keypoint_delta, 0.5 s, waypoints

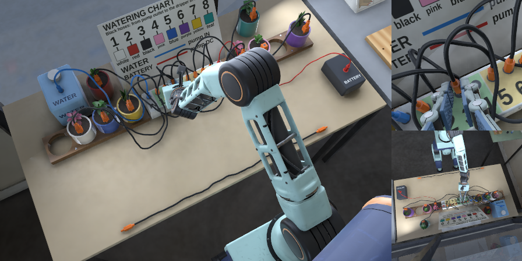R -87 1097 659, -18 71 68, 97 0 26, 14. Base. Camera 1200, -1 92 40, 100 1 0

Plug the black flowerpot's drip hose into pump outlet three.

R500512499505500501494500498 B500500500
